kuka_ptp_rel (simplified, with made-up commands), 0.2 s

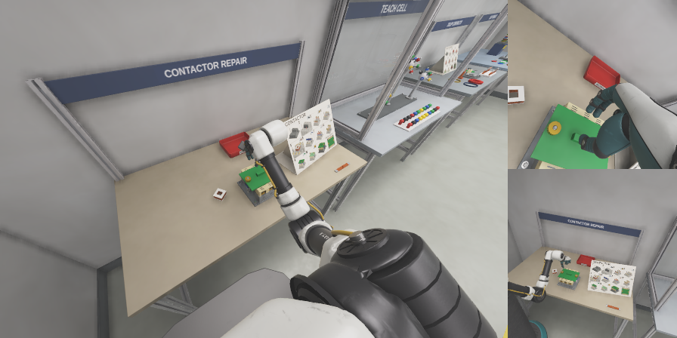R joints 23 20 109 18 -94 9, 518 -324 207, 0 1 -100, 100 -6 0, 36, tips 15 21 124, 24 72 125, 7 72 125, -10 40 66, -21 39 59. Torso joints 455. Base. Head -32 46. Camera 60 -46 709, 59 -36 -72, -52 -85 0

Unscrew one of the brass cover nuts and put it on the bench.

PTP_REL {A1 0.20, A2 -4.52, A3 -0.88, A4 -9.14, A5 -0.90, A6 3.99}
